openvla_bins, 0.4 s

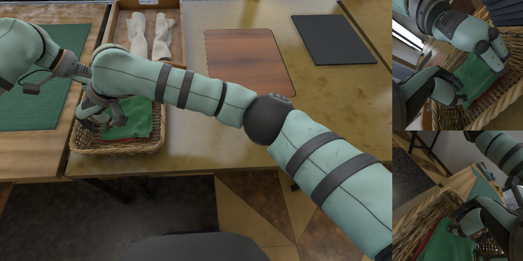R -238 -8 489, 1 48 88, -100 5 -2, 17, tips 13 25 104, 18 54 105, 4 54 105. L -242 -85 531, 1 48 88, -100 5 -1, 16, tips 13 -25 104, 18 -53 106, 3 -54 105. Base. Head -3 46. Camera 484, 2 -48 -88

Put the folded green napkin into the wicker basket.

128 118 110 127 126 129 52 128 128 128 128 128 128 128 128 128 128 118 110 128 126 129 52 128 128 128 128 128 128 128 128 128 128 128 128 128 128
